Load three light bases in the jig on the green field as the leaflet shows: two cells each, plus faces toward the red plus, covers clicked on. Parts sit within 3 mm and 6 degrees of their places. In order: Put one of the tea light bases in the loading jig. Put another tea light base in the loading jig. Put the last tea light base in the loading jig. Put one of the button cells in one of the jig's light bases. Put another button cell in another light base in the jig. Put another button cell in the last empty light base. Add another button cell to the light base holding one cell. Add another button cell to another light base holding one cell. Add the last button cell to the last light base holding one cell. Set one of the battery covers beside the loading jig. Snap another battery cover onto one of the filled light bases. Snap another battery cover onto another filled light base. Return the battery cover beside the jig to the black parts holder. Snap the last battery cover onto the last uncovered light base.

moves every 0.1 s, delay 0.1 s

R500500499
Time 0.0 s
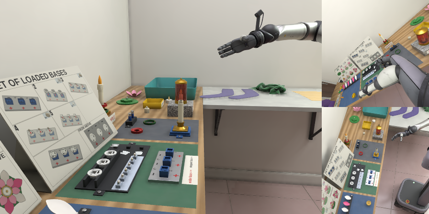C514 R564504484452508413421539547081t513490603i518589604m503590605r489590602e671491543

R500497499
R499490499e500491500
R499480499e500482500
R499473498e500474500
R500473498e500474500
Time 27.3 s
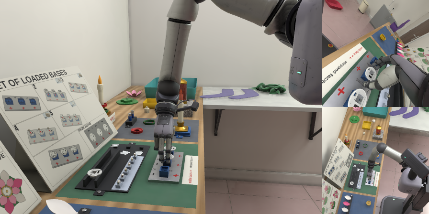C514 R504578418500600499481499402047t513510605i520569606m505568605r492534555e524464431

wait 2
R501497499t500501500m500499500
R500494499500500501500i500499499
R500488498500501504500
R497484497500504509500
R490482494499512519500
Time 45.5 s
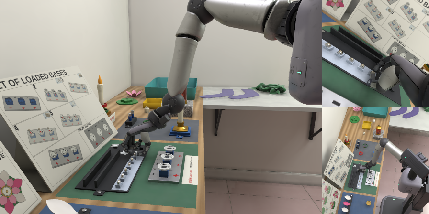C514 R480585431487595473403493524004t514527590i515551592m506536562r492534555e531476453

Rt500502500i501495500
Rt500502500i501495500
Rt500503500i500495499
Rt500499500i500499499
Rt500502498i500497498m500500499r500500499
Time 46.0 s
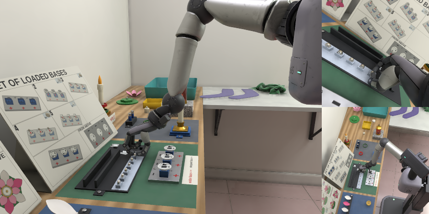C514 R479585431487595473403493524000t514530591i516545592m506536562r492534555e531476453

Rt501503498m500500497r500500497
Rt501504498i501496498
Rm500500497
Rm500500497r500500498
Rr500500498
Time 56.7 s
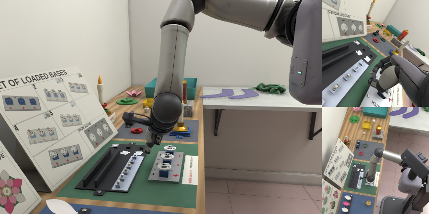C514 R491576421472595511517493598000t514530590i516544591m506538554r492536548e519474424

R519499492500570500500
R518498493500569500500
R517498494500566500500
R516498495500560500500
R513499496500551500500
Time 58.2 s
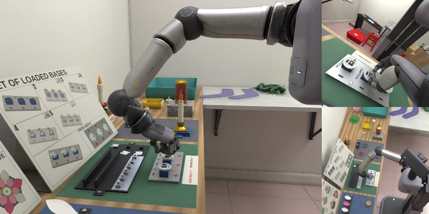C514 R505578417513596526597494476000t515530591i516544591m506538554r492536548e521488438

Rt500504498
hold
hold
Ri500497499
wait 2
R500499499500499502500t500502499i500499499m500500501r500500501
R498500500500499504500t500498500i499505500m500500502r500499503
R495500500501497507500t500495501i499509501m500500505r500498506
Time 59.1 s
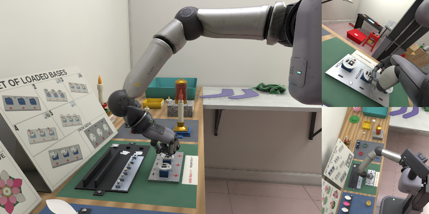C514 R505578417512596526597494476000t515533590i516542591m506537554r492536549e521488438

R493500501501496510500t500495501i499509501m500499504r500498506
R491500501502494513500
R491501501501494514500t500498500m499500504r500500502
R492501500501495513500m499500504
R495501500500496509500
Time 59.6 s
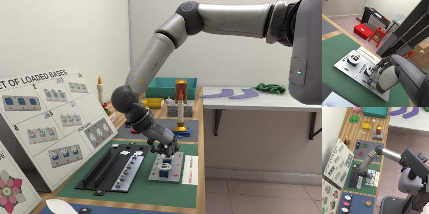C514 R501578418497596528598509482004t514528590i515551592m506537559r492533555e521484438

R497501500500497506500
R500501500
R501502499
R502502499
hold
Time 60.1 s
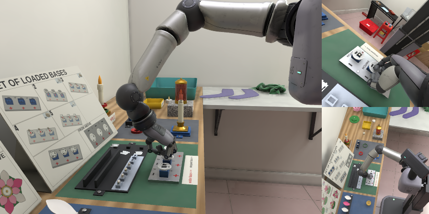C514 R499579418487595528597518486005t514527590i515552592m505537562r492534556e522482439

R502501499
R503500499
hold
R503499499
R503499499
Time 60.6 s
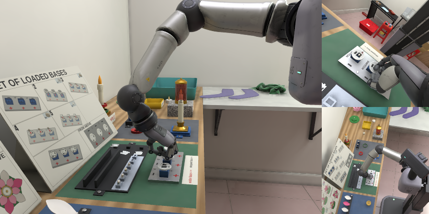C514 R500580418487595528597518486004t514527590i515552591m505537562r492534556e522482439

R503499499
R503499499
hold
R502498499
R501496498
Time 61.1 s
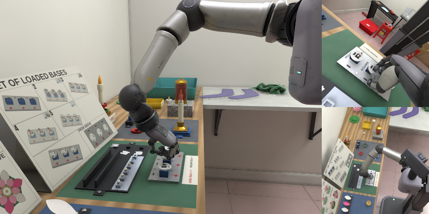C514 R501580418487595528597517486005t514527590i515552591m505537562r492534556e522482440

R500494498
R499492496
R498492494
R498494492
R498496492
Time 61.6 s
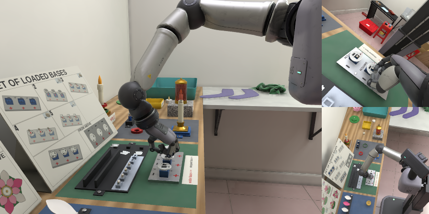C514 R501577417487595528597518486005t514527590i515552592m505537562r492534556e522480439

R498497494
hold
hold
hold
R501498499
R501496499t500498500i499502500
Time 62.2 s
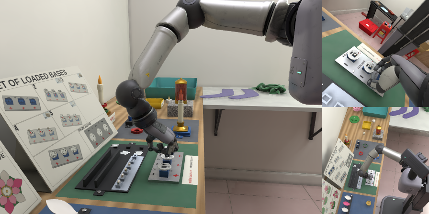C514 R500576415487595528597517486005t514527590i515552592m505537562r492534556e522480438

R500494499501499500500
R500494499501496500500
R498495499500490499500
R496497499500482498500
R494499500500472498500
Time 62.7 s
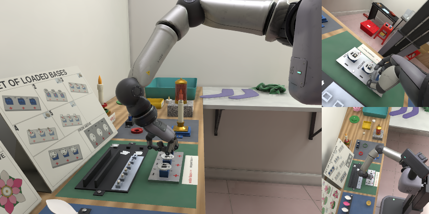C514 R500575415486595528598517490007t514525590i515554592m505537562r492534556e522479438

R492501500501463497500
R490501500502453497500
R487501500503445496500
R486501500504439496500
R485501500505435497500
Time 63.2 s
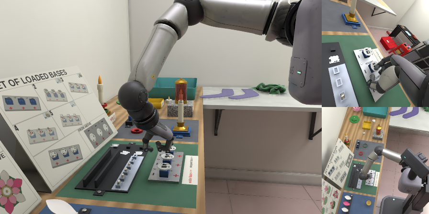C514 R496575415477596518589513544007t514525590i515554592m505537562r492534556e520478432

R485501500505434497500
R484500500505434498500
R484501500506434499500
R484501500506434500500
R484501500506434501500
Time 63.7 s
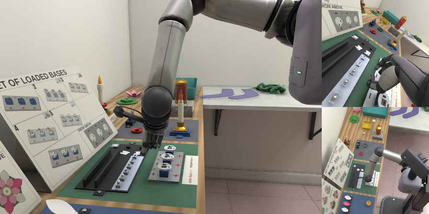C514 R488576415472596499515505599007t514525590i515554592m505537562r492534556e520472426

R484501500505434502500
R485501500504436503500
R486501500503440503500
R488501500502448503500
R489502501501456503500
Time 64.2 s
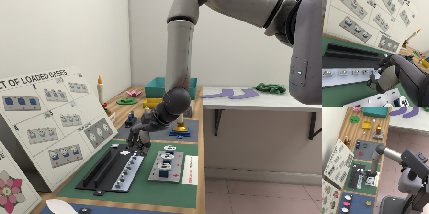C514 R482577415479596482428497570007t514525590i515554592m505537562r492534556e523467430

R491503501501466503500
R493506500500475503500
R496507500500485502500
R498508499500492501500
R499507499
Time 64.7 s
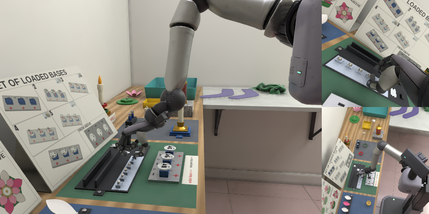C514 R478579415487596475404494527007t514525590i515554592m505537562r492534556e526470441

R499505499
R500503499
hold
hold
hold
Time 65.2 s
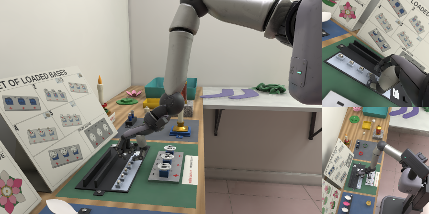C514 R478581415487596475403493525007t514525590i515554592m505537562r492534556e525473442

hold
R500501500
R499503500
R498505501499500500500
R498506501
R499507500
R499506499
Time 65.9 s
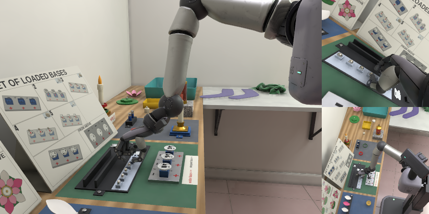C514 R477583415487596474403493525007t514525590i515554592m505537562r492534556e525474443

R500505499
R501504499
hold
hold
hold
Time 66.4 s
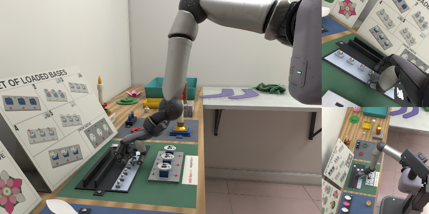C514 R477585415487596474403493525007t514525590i515554592m505537562r492534556e525477443

Rt500505500i501495500
hold
Ri501495500
Ri500495500
Rt500501500i500495500
Rt500502500i500495500
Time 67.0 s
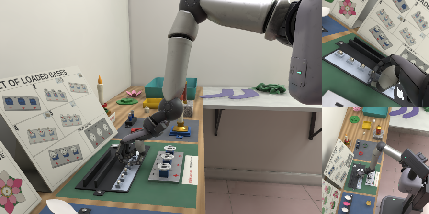C514 R477585415487596474403493525000t514530590i515548592m505537562r492534556e525477443

Rt500503500i501495499
Rt500500499i500498498
Rt501503498i501497497m500500498r500500498
Rm500500497
Rt501504498i501496498r500500497
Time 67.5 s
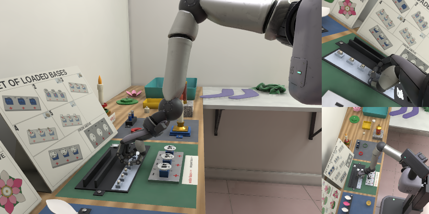C514 R477585415487596474403493525000t515530590i516545591m505537561r492534555e525477443

Rm500500497
Ri500496499r500500498
Rm500500497r500500498
hold
Rm500500497r500500498
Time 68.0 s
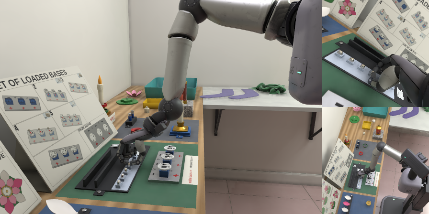C514 R477585415487596474403493525000t515531590i516545592m505537557r492534551e525477443

R500499499
R500496499
R500492499m500501499r500501499
R501487499
R503484498
R511482494
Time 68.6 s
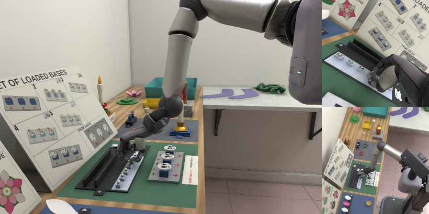C514 R477582415487596474403493525000t515530590i516545592m505537554r492535549e525475443

R521482489r500501499
R533486482
R543491478
R548495475
R547497476
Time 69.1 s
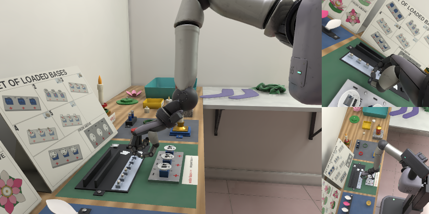C514 R489577409487596474403493525000t515530590i516545592m505538554r492536548e527468442

R537500480
R526502486
R514503492
R507503496
R502502498
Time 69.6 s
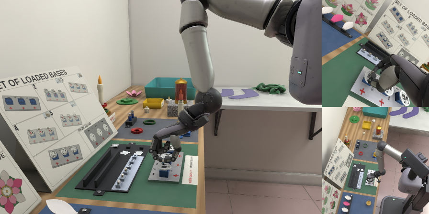C514 R501577403487596474403493525000t515530590i516545592m505538554r492536548e525470439

hold
hold
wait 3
R501501500
hold
R501503500501501499500
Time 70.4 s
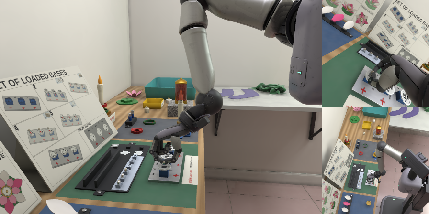C514 R502578403487596474403493525000t515530590i516545592m505538554r492536548e525470439

R500503499
R500504499
R500503499
R501503499
Rt500503499i501497498
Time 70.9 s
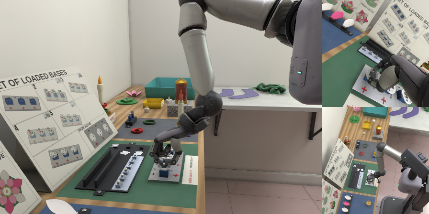C514 R502579403488596475403494525000t515530590i516545592m505538554r492536548e524472439

R500501499t500501500i500499500
Rt500499500i500501500
Rt500498500i499502500
Rt500496500i499504500
Rt500496500i499504500
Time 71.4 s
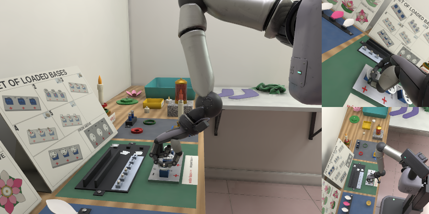C514 R502580403487596475403494525000t515529590i515546592m505538554r492536548e524472439

Ri500503500
Rt500497500
hold
Rt500499500
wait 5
R500500499
hold
hold
R500497499
R500495499t500498500i499504499m500499502r500499502
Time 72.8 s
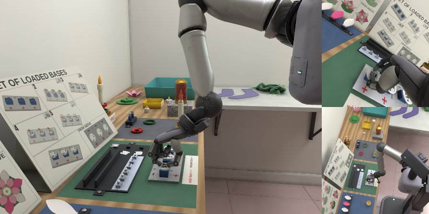C514 R502580403487596475403494525006t515525590i515550592m505538554r492536548e524472438

R498492499m500499505r500499504
R494491500t500500501m500500505r500499505
R482492502m500500505r500499504
R470495504m500500504r500499503
R458498506t500501500
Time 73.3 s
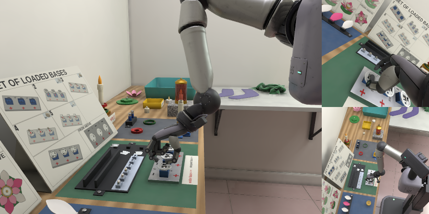C514 R499577403487596475403494525009t515524591i515554591m505537559r492534553e525469438

R453501507
R454504508500499500500m500500501r500500501
R459506507
R472508505
R484509502
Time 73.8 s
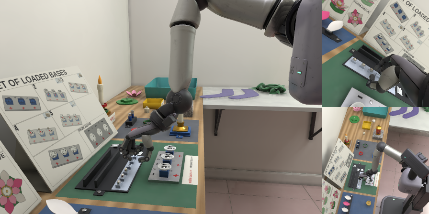C514 R481578406488596474403494525008t515525591i515554591m505536562r492533555e524469437

R494508500
R499506499
hold
hold
hold
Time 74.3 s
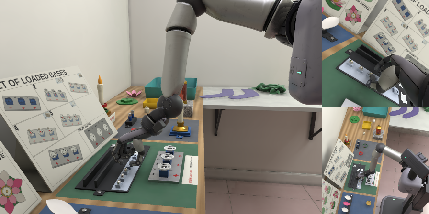C514 R477581407488596474403494524008t515525591i515554591m505536562r492533555e523473436

R500501500
R499503500500500501500
R498505500
R498506499
R498506499
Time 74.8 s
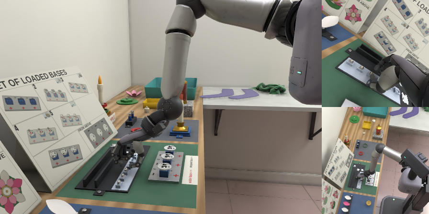C514 R476583407487596474403494524008t515525591i515554591m505536562r492533555e522474436

R499506499
R500505499
R500504499
hold
hold
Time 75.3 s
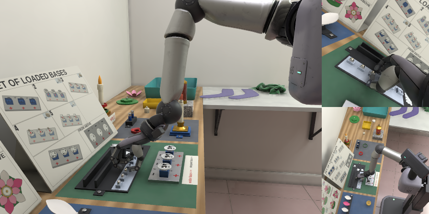C514 R476585407487596474403494524008t515525591i515554591m505536562r492533555e522477436

hold
Rt500504500i500496501
hold
Ri501495500
Rt500498500i501494500
Ri501494499
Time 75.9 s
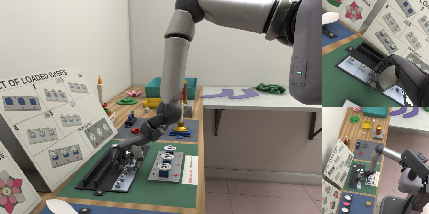C514 R476585407487596474403494524003t515528591i515550592m505536562r492533555e522477436

Ri500495500
Rt500501499i500499499
Rt500504498i500497497m500500499r500501498
Rt501505498i501496497m500500497r500500497
Rt500505498
Rm500500497r500500498
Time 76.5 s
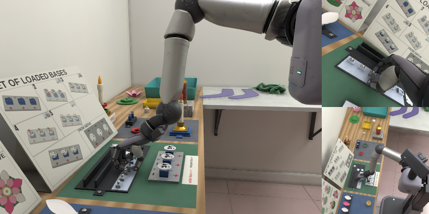C514 R476585407487596474403494524002t515527590i515547592m505536560r492534553e522477436

Rm500500497r500500498
Ri501495497r500500498
Rm500500497r500500498
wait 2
Rt500502500i500497499
Rt499500500i500499500m500500501r500500501
Rt500498500i500502500
Rt500497500i500503500
hold
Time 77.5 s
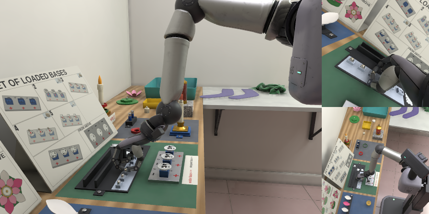C514 R476585407487596474403494524003t514526590i516548592m505536556r492534551e522477436

Rt500501500i499504500m500500503r500500502
Rm500500504r500500503
Rm500500505r500500503
R501498499t500505500i501494499m500500504r500500503
Ri501494499
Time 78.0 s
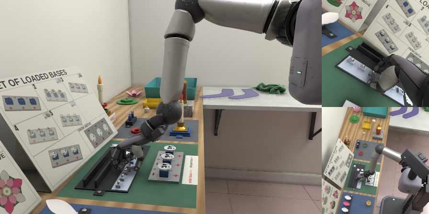C514 R476585407487596474403494524005t514526590i515552592m505536561r492534554e522477436

Rt500504500i501494499
R500499500t500498500i500495500
Ri500496500
Rt501501499i500499500
Rt501506498i501497498m500500498r500500498
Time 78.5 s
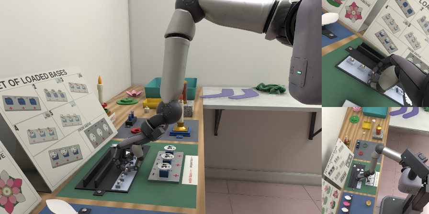C514 R476585407487596474403493524001t514527591i516544592m505536562r492534555e522477436

Rm500500497
Rt501506498r500500497
Rm500500497
Rm500500497r500500498
Ri500496498r500500498
Rm500500497r500500498
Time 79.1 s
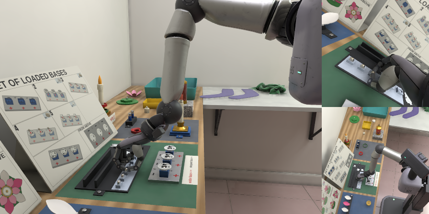C514 R476585407487596474403493524000t515528591i516545592m505536558r492534552e522477436

hold
Rr500501498
hold
R500499499m500501499
hold
R500498499
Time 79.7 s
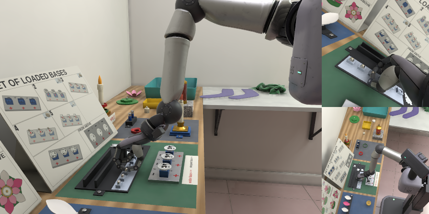C514 R476585407487596474403493524000t514528591i516545592m505537555r492535549e522477436

R500497499
hold
R500497499
hold
hold
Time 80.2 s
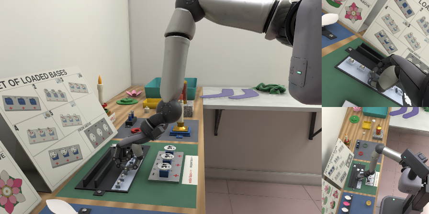C514 R476584407487596474403493524000t515530590i516544592m505537554r492535549e522476436

hold
R501496499
R501492499
R501487499
R501485500500502500500
R502484500500506500500
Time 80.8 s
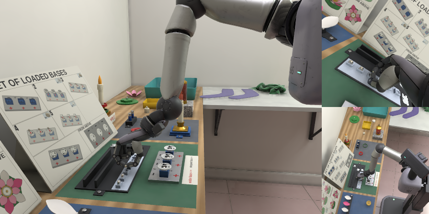C514 R476582407487596474403493524000t515530590i516544592m505537554r492535549e522474436

R504486500500512500500
R507490501500521499500
R511495501500530498500
R514497502499541497500e494496475
R517498503498550497500e493500474
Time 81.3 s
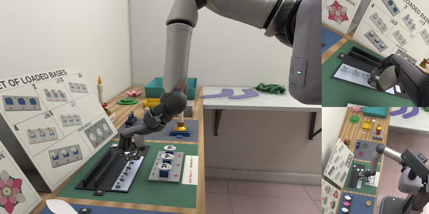C514 R478577408482596478413495549000t515530590i516544592m505537554r492535549e522469431

R519498504497558497500e493504477
R521499504497564497500e493508481
R522499503496567498500
R522499503496569498500
R522498503495569499500
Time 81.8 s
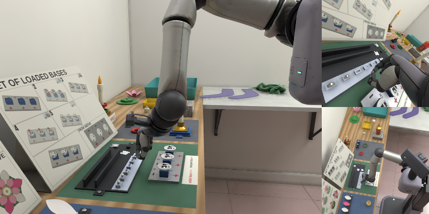C514 R486577411472596494482501598000t515530590i516544592m505537554r492535549e520470423

R522498504495569500500
R521498504495569501500
R521498504495569502500
R520498504496568503500
R519498504497566503500
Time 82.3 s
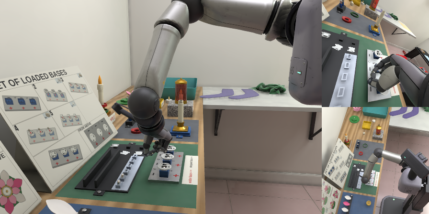C514 R495576413475596515574509567000t515530590i516544592m505537554r492535549e519477427

R517498504498560503500
R515499504498553503500
R512500503499543503500
R510501502499534502500t500504498i501496497r500501499
R507502501500524501500
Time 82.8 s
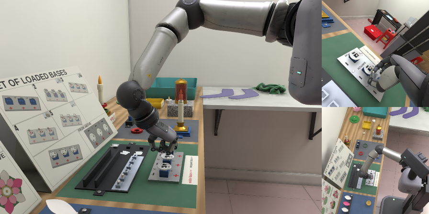C514 R501576415488596527599514493000t515530590i516544592m505537554r492535549e521481437

R505503501500515501500
R502504500
R501503499500503500500
hold
hold
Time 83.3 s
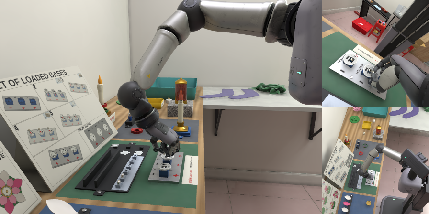C514 R503577416493595529596515476000t515530590i516544591m505537554r492536548e523482441

R501500499
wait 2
R501500501
R501501502500499500500
R502501503
R502502503
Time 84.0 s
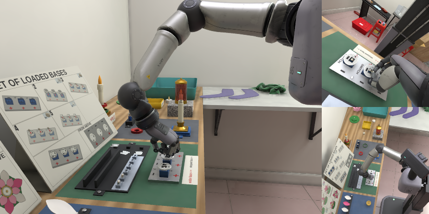C514 R503578416493596529596514476000t514530590i516544591m505537554r492536548e523482441

R502502503
R502503502
R501503501
R501503500
hold
